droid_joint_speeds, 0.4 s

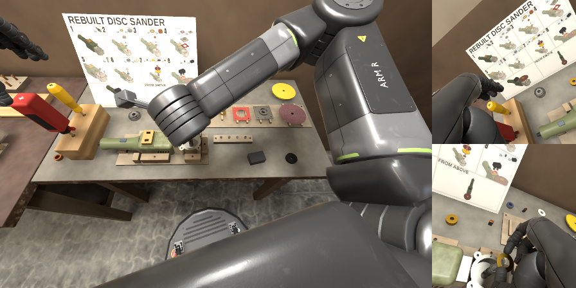R joints 111 18 -99 129 68 -102 143, 388 -33 123, 9 14 -99, 86 -51 0, 11, tips 18 28 107, 18 64 108, 6 44 67, -10 41 59, -22 40 54. L joints 105 55 -55 117 84 -102 49, 437 220 315, 0 0 -100, -98 18 0, 96, tips 15 12 123, 21 -106 124, 4 -106 125, -13 -107 122, -28 -104 102. Torso joints 219. Base. Head -17 53. Camera 117 -21 489, 47 -18 -86, -30 -95 4

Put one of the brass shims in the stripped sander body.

[-0.06, -0.01, -0.06, -0.01, -0.08, 0.02, 0.02, 0.92, 0.000, 0.000, 0.000, 0.000, 0.000, 0.000, 0.000, 0.000, 0.000, 0.000, 0.000, 0.000, 0.000, 0.000, 0.000, 0.00, 0.00, 0.00, 0.00, 0.00, 0.00, 0.00, 0.00, 0.000, 0.000, 0.000, 0.000, 0.000, 0.000, 0.000, 0.000, 0.000, 0.000, 0.000, 0.000, 0.000, 0.000, 0.000, 0.000, 0.000, 0.000, 0.000, 0.00, 0.00]
